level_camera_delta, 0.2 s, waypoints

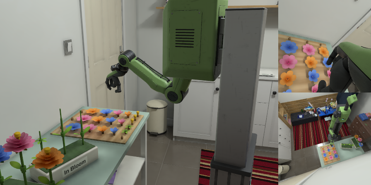R -141 401 1278, -1 100 2, -64 -2 77, 27, tips 16 17 107, 16 76 108, 6 44 74, -10 40 66. Base. Camera 643, 0 30 95, 100 1 0

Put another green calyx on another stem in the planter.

R513547498498503502501t500500500i500500500m500499500r500500500 B500500500
